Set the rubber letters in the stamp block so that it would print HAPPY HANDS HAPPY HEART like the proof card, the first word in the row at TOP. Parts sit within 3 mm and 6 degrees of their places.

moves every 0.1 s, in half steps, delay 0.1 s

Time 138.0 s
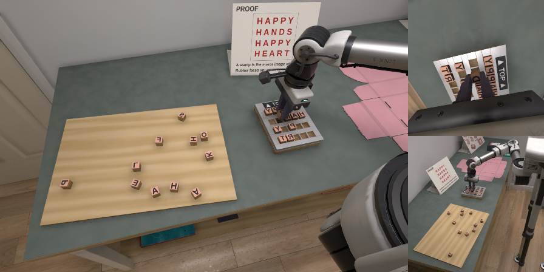C556 R560635361499600500476500597019e628556304

hold
hold
R500500500
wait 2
R500506500499500497500
R498510499
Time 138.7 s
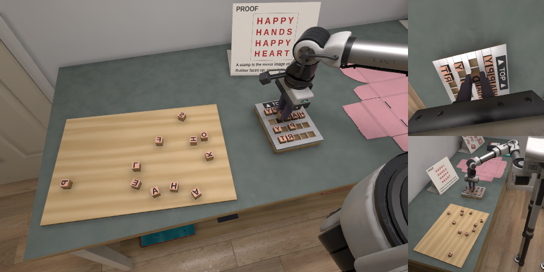C556 R560636361500600500476500597019e628556304

R498514499
R498514499501500498500
R500512500
R500512500
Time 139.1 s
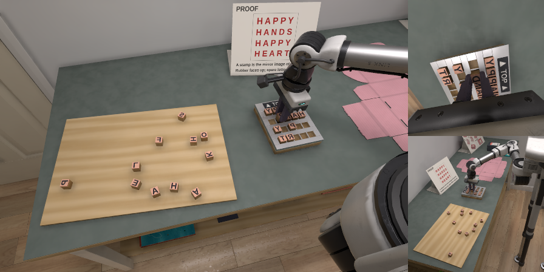C556 R559638361501600500476500597019e628557306

R500512500
R500512500
R500512500
R500510500
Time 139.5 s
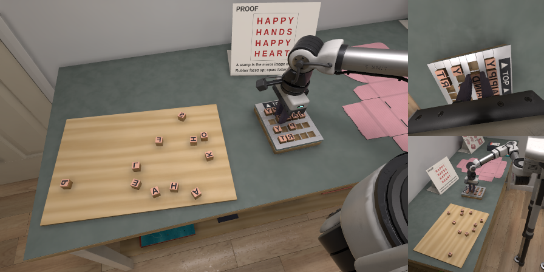C556 R559641361502600500476500597019e627558306

R500506500
hold
hold
R500502500500500500510
R500502500500500500507
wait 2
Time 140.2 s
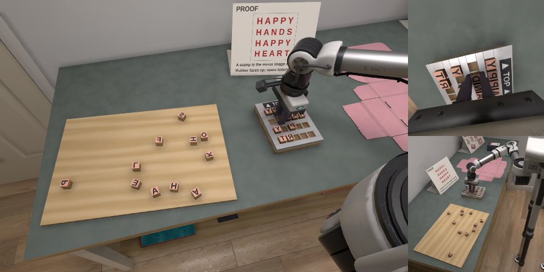C556 R559642361501600500476500597019e627558306

hold
hold
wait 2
R500482500
R495464501500500500505
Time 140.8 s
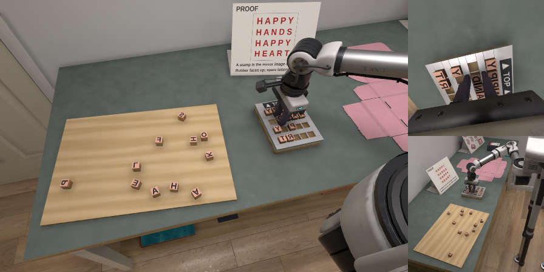C556 R559642361502600500476500597026e627559306

R468458503500504500500
R434464506500510500500
R403478508500520500500e449500568
R385492512499528502500
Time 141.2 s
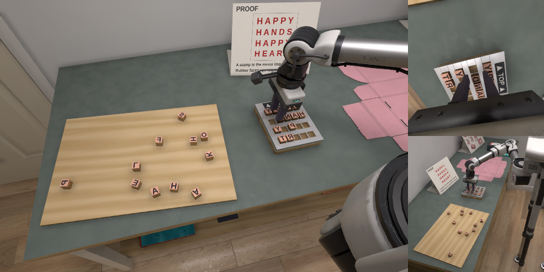C556 R553635362501600500479500598031e624555310

R378500510499530502500
R377500509500530500500
R377500509500530500500
R378500510500532500500
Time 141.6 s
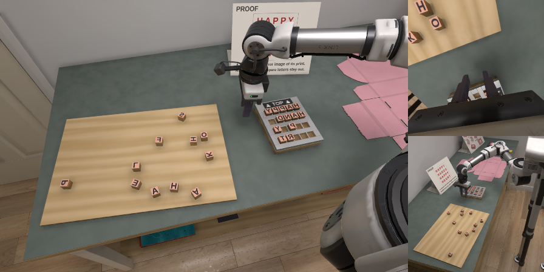C556 R528633364501600500499500600031e609556327

R378500510500532500500
R378500510502530501500
R383504511501530503500
R390510510501530503500
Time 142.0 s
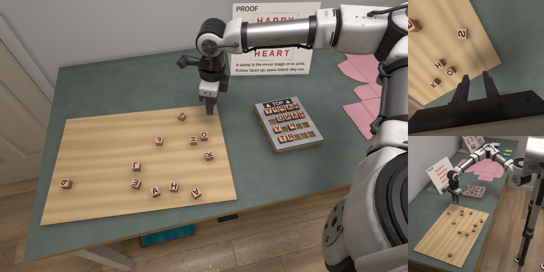C556 R502633365501600500522500598031e588557340

R413518507502528501500
R437524505502524501500
R467522504502514501500
R489516503
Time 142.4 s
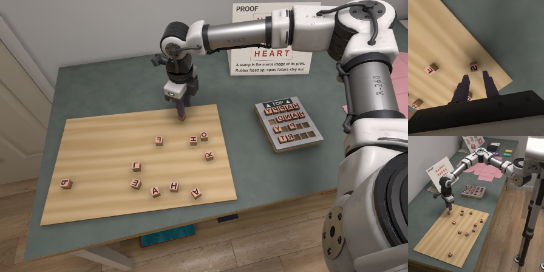C556 R483637367500600500541500591031e570560346

R500508500500502500500
hold
hold
R500500500
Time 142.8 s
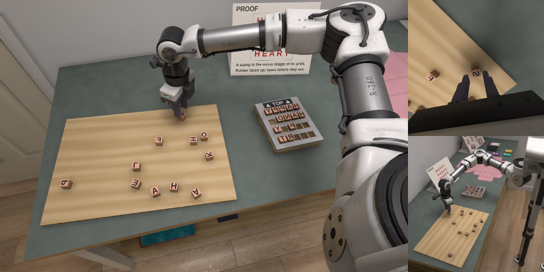C556 R482639367500600500544500590031e569561346

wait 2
R500508500
R502516501
R502522501
R500522500
R500518500
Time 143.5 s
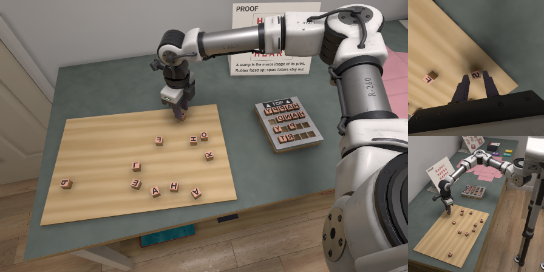C556 R482642367500600500544500590031e569563346

R500512500
R500508500
hold
R500502500
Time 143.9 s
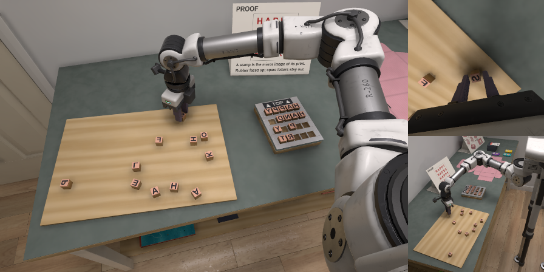C556 R482645367500600500544500590031e568564347

R500500500500500500469
hold
hold
hold
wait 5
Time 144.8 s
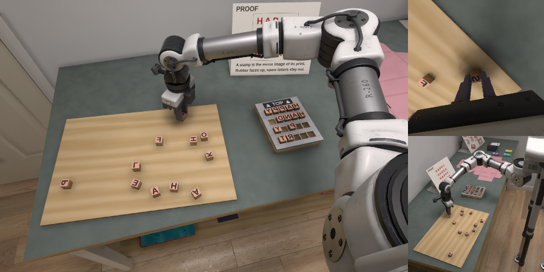C556 R482645367500600500544500590019e568564347

hold
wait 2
R500482500
R504462500500502500500
R527444497500514500500
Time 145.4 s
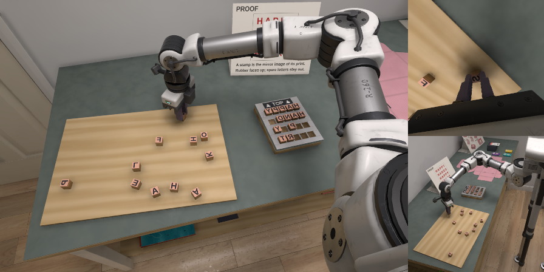C556 R482644367500600500544500590019e568564346

R552442493500532500500
R581458492500564500500
R599480488498592499500
R608494489498608499500
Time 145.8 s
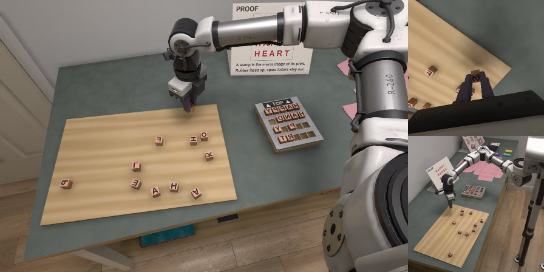C556 R492633366500600501564500577019e579556343

R609500487498610499500e593480452
R609500487498610499500e588482447
R609500487498610499500e585480441
R608500489498612499500
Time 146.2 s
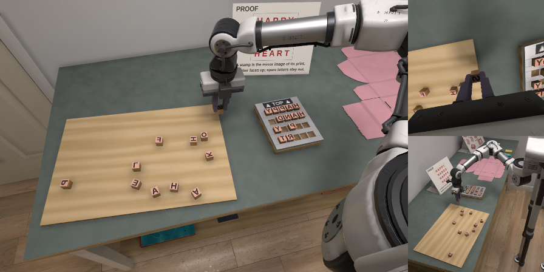C556 R515632364500600500600500509019e598551333

R609502487498612499500
R609502487498610499500
R606502488499608497500
R591506490501600498500
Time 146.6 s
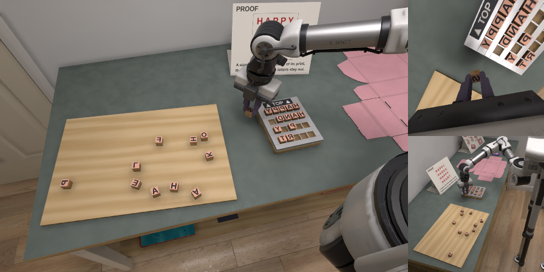C556 R538633361499600500576500435019e614546319

R571512493500584500500
R544514496500552500500
R520512498498524499500
hold
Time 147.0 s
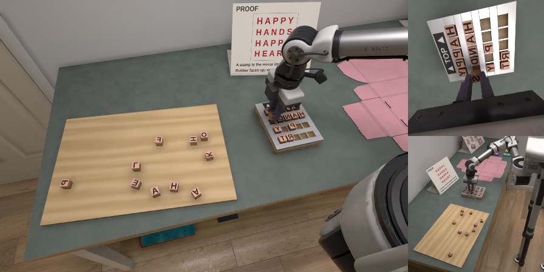C556 R553634360500600500527500404019e622543309

R500502500
hold
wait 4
R500506500502500501500e505510499
R500512500504500500500
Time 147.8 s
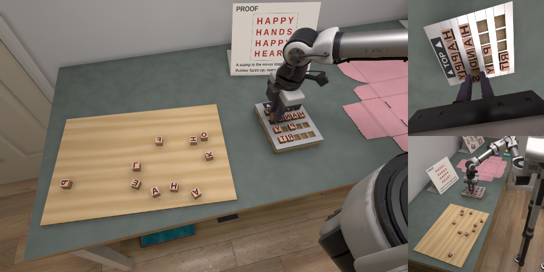C556 R554635360500600500524500403019e622543309

R498514499
R498512499
R500512500
R502512501
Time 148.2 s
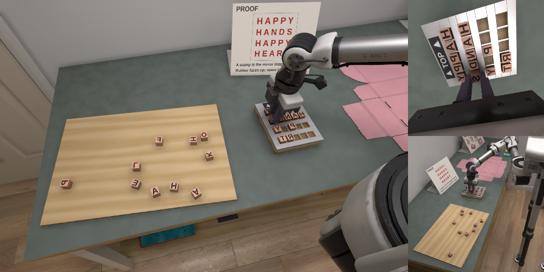C556 R554638360500600502524502403019e622545309

R502514501
R500514500
R500512500
R500508500
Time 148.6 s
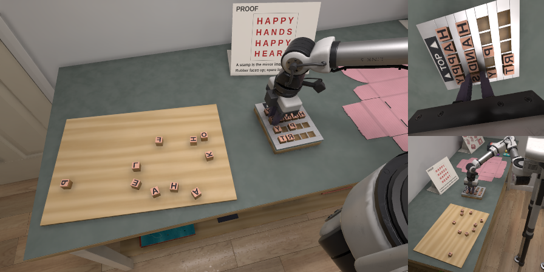C556 R554641360500600502524502403019e622547310

R500504500
hold
hold
R500502500500500500510
R500502500500500500507
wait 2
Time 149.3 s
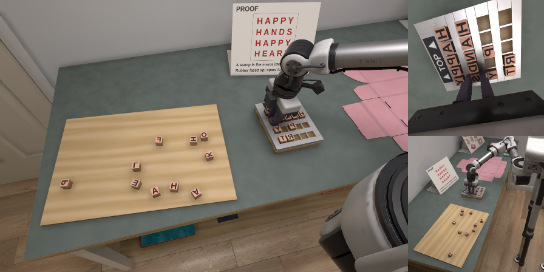C556 R554642360500600502524502403019e622547310

hold
hold
hold
hold
R500482500
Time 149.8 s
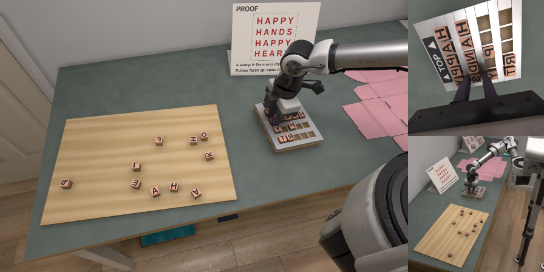C556 R554642360500600502524502403026e622547310

R496466500500496500505
R478460494500486500500
R458468489500470500500
R441480487500440500500
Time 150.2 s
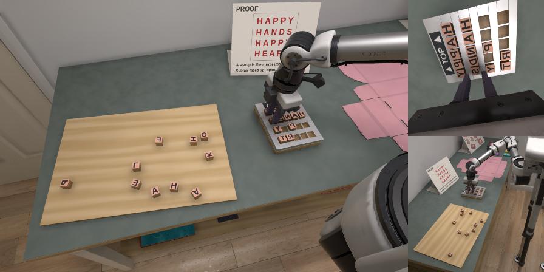C556 R551636359500600502531502405031e622544309

R433490484498414499500
R429496482499400497500
R430498480501396498500
R430500480500396500500
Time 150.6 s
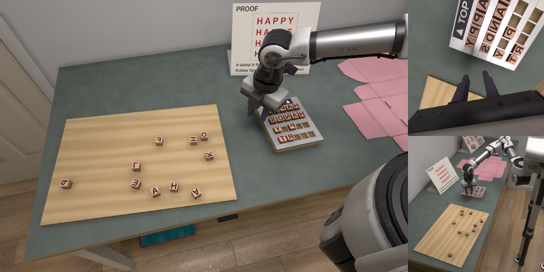C556 R537633355501600501580500440031e616544317

R432500482497396501500
R431500483498394499500
R429500482500394500500
R429500482499394502500
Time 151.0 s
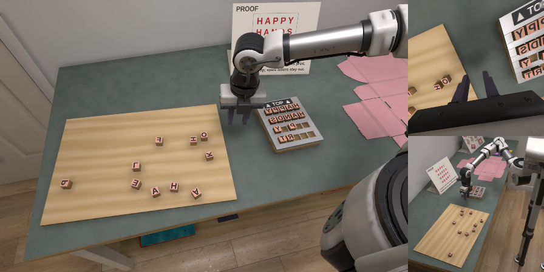C556 R523633351501600500599499512031e607547326

R431500483499394502500
R431500483501394503500
R431502483502394501500
R432504482500396500500
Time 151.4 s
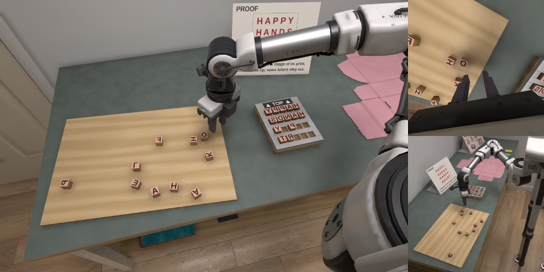C556 R508633347500600500563500577031e597551334

R432508482500400500500
R439518486499418502500
R451524488499440502500
R472522493502466501500
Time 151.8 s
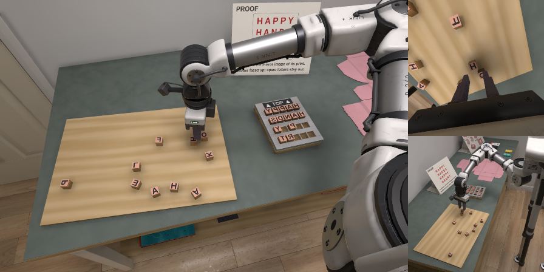C556 R495636344500600500503500600031e584555341

R489516496
R498508499500498500500
hold
R500500500
